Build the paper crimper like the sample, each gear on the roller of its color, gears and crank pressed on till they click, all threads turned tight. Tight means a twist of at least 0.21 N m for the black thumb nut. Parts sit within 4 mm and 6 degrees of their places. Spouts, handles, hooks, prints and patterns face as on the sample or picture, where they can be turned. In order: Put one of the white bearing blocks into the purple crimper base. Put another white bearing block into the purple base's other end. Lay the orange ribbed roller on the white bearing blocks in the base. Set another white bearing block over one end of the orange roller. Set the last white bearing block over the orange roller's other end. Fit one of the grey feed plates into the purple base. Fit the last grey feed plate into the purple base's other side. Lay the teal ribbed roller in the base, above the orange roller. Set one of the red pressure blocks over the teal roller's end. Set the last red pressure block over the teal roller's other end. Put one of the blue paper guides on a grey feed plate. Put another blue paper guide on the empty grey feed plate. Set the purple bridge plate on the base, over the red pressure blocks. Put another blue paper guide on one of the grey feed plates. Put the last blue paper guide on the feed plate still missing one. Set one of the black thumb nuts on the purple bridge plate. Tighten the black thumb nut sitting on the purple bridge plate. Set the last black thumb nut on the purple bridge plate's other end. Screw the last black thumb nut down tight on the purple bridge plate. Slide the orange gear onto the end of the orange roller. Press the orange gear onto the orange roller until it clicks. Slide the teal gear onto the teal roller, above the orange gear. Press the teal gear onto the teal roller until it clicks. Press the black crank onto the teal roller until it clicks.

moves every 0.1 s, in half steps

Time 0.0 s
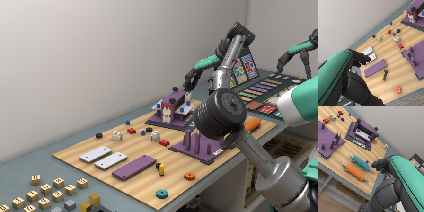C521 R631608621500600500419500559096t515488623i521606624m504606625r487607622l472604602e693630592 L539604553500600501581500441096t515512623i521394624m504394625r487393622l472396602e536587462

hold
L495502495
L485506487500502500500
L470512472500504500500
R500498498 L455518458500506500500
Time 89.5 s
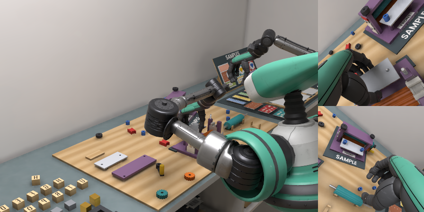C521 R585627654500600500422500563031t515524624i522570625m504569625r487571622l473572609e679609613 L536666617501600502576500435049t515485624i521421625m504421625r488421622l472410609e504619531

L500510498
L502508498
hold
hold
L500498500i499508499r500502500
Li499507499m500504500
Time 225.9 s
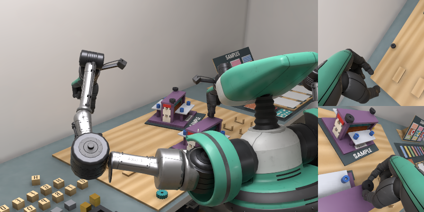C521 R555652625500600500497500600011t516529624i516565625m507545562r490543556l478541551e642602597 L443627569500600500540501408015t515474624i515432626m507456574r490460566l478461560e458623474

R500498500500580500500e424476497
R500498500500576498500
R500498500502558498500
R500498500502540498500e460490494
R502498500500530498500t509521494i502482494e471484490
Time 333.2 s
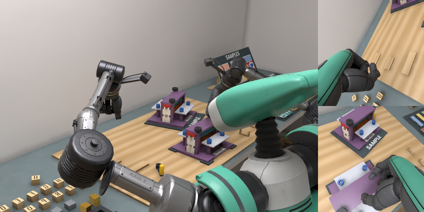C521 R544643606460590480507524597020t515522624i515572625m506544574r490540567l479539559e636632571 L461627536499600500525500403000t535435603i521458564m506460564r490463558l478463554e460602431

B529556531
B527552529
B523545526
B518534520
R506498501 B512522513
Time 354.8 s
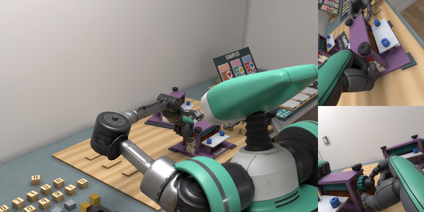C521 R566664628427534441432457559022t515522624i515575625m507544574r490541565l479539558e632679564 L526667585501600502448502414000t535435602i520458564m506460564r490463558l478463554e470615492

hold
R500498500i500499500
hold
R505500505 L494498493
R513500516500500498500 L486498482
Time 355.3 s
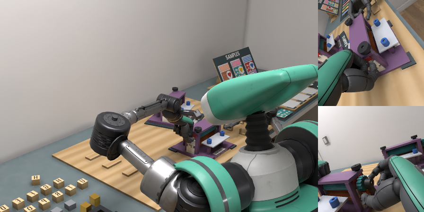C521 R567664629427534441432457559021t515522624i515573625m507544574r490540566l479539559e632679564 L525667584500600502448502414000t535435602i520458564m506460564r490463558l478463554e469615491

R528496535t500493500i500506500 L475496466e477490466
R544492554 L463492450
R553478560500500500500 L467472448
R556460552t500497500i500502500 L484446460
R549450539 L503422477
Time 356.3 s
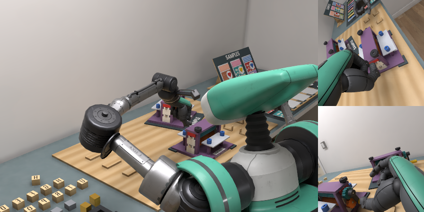C521 R582653644427535441432457559032t515514624i515579625m507544574r490540566l479539559e628655577 L522645572501600502448502414000t535435602i520458564m506460564r490463558l478463554e465606480

hold
hold
hold
R498502498499500496500t500495500i500505500
R496506501500500490500
R494510501502502481500
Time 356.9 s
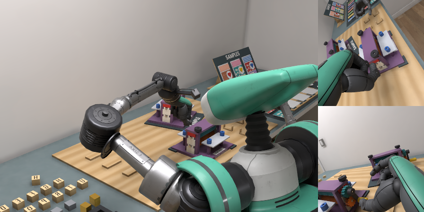C521 R582655644429538441430461559038t515510624i515583625m507544574r490540566l479539559e628655577 L522645572501600502448502414000t535435602i520458564m506460564r490463558l478463554e465606480

R494514501505504473500
R492520500506504468500
R488522500505504464500
R486524501506504462500
R488524502506504462500
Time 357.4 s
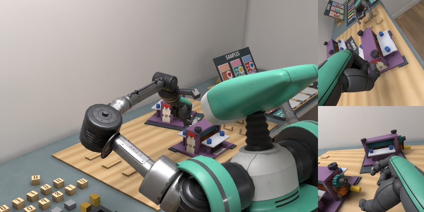C521 R579661645442560445423480561039t515510624i515584625m507544574r490540566l479539559e630656577 L522645572501600502448502414000t535435602i520458564m506460564r490463558l478463554e465606480

R488524502506504462500
R485524499507504464500
R476528484506502468500
R467534468503502477500e527528484
R460534457501502487500
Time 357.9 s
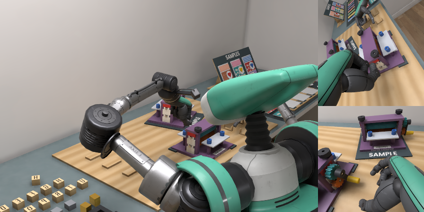C521 R574670641459576449422499562039t515510624i515584625m507544574r490540566l479539559e633658575 L522645572501600502448502414000t535435602i520458564m506460564r490463558l478463554e465606480

R462530455
R470522461500500500500
R480514472
R489508484
hold
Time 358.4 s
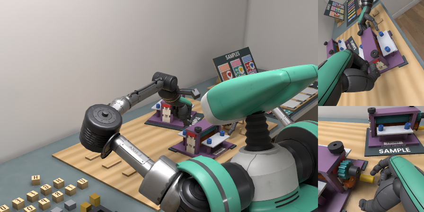C521 R568674634459576449422500563039t515510624i515584625m507544574r490540566l479539559e638664571 L522645572501600502448502414000t535435602i520458564m506460564r490463558l478463554e465606480

hold
Rt500504500i500497500
Rt500507500i500495500
Ri500495500
Rt500504500i500495500
Rt500503500i500495500
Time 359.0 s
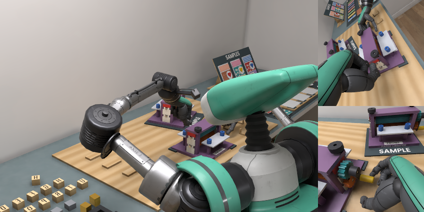C521 R568674634459576449422500562029t515516624i515578625m507544574r490540566l479539559e638665571 L522645572501600502448502414000t535435602i520458564m506460564r490463558l478463554e465606480

Rt500503500i500495500
Rt500503500i500495500
Rt501504500i500495500
Ri500495500
Rt500504500i500495500
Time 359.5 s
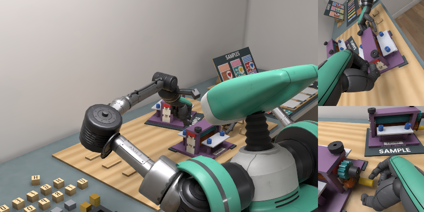C521 R568674634459576449422500562021t515521624i515570625m507544574r490540566l479539559e638665571 L522645572501600502448502414000t535435602i520458564m506460564r490463558l478463554e465606480

Rt500503500i500495500
Rt500504500i500495500
Rt500504500i500495500
Rt500504500i500494500
Rt500504500i501494500
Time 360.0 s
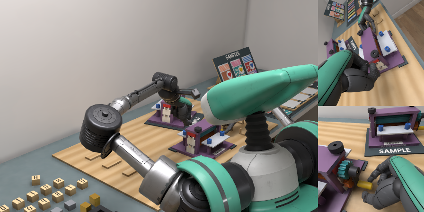C521 R568674634459576449422500562011t515527624i515562626m507544574r490540566l479539559e638665571 L522645572501600502448502414000t535435602i520458564m506460564r490463558l478463554e465606480

Rt500504500i501494500
Rt500504500i501494500
Rt500504500i501494500
Rt500502500i500498500
Rt500504499i500495498r500500499
Rt500508497i501491496m500500498r500500497l500501498
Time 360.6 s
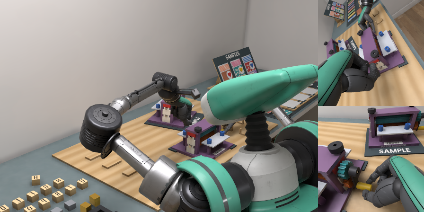C521 R568674634459576449422500562005t515530624i516557626m507544574r490540566l479539559e638664571 L522645572501600502448502414000t535435602i520458564m506460564r490463558l478463554e465606480

Rt501511496i502488495m500500497l501500497
Rt501511497m500500497r500500497l501501497
Rt501512497m500500497r500500497l501501497
Rm500500497r500500497
Rm500500497r500500497l500500498
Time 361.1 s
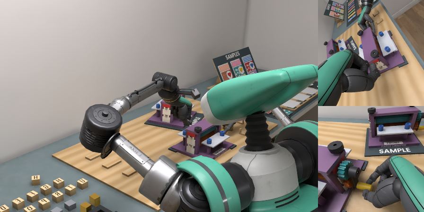C521 R568674634459576449422500562004t515531624i516556625m507544568r490540560l479540555e638665571 L522645572501600502448502414000t535435602i520458564m506460564r490463558l478463554e465606480

Rm500500497r500500497l500500498
hold
Rm500500497r500501497l500501498
hold
Rm500500497l500501498
hold
Rm500501498r499501499l500501499
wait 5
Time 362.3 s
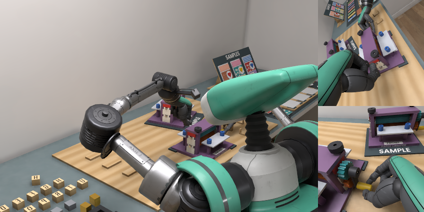C521 R568674634459576449422500562005t515531624i516556625m507545563r490542556l478542551e638665571 L522645572501600502448502414000t535435602i520458564m506460564r490463558l478463554e465606480

R496498501
R495498503
hold
Rt500509498i501492498r500501500
R500500500t500503499i500497499
Rt500499500i500501500r500499500
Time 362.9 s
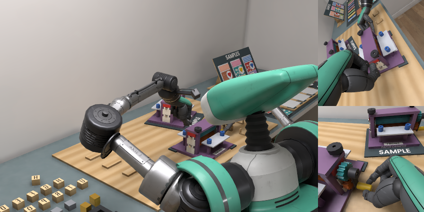C521 R567674635459576449422500562006t515530624i516556625m507545563r490543556l478542551e637664571 L522645572501600502448502414000t535435602i520458564m506460564r490463558l478463554e465606480

Ri500501500r500499500
Rt501499500i500502500
Rt501498500i500502500
Rt500494500i499508500m500500502r500500501l500499501
Rt500493500i499511500r500498503
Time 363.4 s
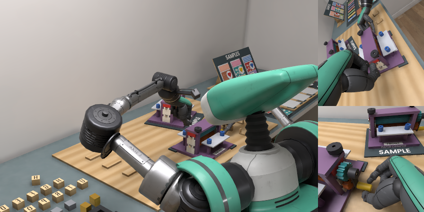C521 R567674635459576449422500562013t515525624i516562625m507545564r490541557l478541551e637664571 L522645572501600502448502414000t535435602i520458564m506460564r490463558l478463554e465606480

Rt500496500m500499507r500499506l501498505
Rt500501500m500497506r500499504l501499503
Rt500502500m499499507r500500503l501499506
Rm499500505r500500502
Rr500500502l500499504
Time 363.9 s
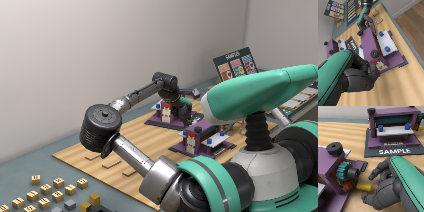C521 R567674635459576449422500562017t515524624i515570626m506543573r490540563l479539558e637664571 L522645572501600502448502414000t535435602i520458564m506460564r490463558l478463554e465606480

Rr500500502l500500502
Rr500500502
Rm500500501r500500502
hold
Rr500500501
hold
R502498500
R508492509
R516486519t500497500i500503500
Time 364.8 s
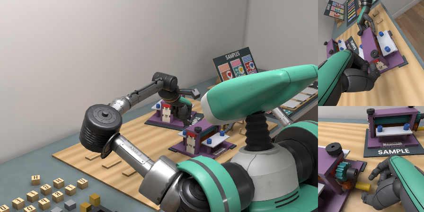C521 R568673636459576449422500562017t515524624i515570626m506543574r490540566l478539560e637664571 L522645572501600502448502414000t535435602i520458564m506460564r490463558l478463554e465606480

R528478535t500491500i500508500
R538468547t500486500i500513500
R542450544t500488500i500511500
R539438533i500507500
R530434518
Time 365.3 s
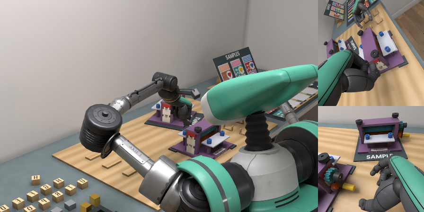C521 R578662645459576449422499562038t515510624i515584626m506543574r490540566l478539560e631654577 L522645572501600502448502414000t535435602i520458564m506460564r490463558l478463554e465606480

R522436506
R516438499
R516440497
R514450497
R509464496
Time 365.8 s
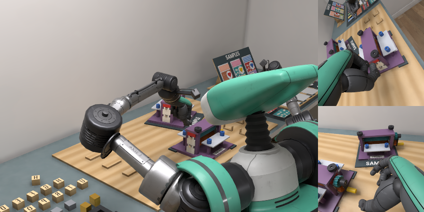C521 R582648645459576450422500562039t515509624i515584626m506543574r490540566l478539560e630645579 L522645572501600502448502414000t535435602i520458564m506460564r490463558l478463554e465606480

R505480497
hold
hold
hold
hold
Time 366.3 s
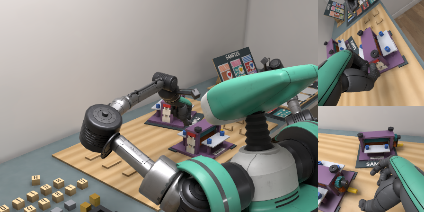C521 R582647645459576449422500562039t515509624i515584626m506543574r490540566l478539560e630644579 L522645572501600502448502414000t535435602i520458564m506460564r490463558l478463554e465606480

hold
hold
hold
hold
hold
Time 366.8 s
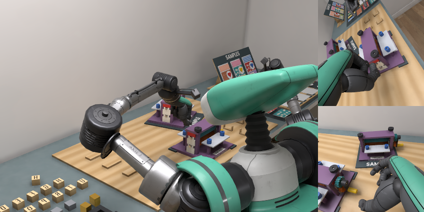C521 R582647645459576449422500562039t515509624i515584626m506543574r490540566l478539560e630644579 L522645572501600502448502414000t535435602i520458564m506460564r490463558l478463554e465606480

done
